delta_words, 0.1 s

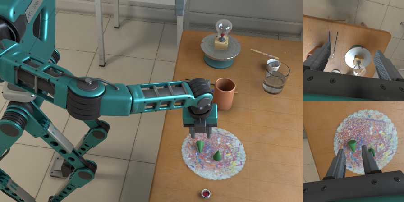R 151 961 768, 13 98 15, 99 -12 -8, 36. L 101 769 1166, 0 100 0, 17 0 99, 94. Camera 1039, 0 73 68, 100 0 0

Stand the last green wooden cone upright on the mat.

R down 2 tipaway 0
